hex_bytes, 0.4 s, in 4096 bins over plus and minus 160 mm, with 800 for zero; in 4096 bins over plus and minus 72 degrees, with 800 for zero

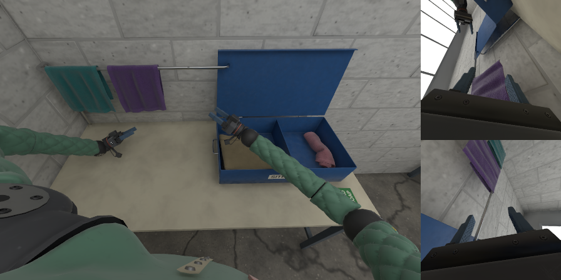R 21 554 651, -81 -36 47, -35 -36 -87, 74. L -427 710 676, 89 -27 38, -21 50 84, 66. Base. Head 20 49. Camera 858, 0 76 65, 100 0 0

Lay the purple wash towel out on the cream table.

9587B6A3B8CB7ACABD5D16DCA2A8318087AB5E65D5800800800800800
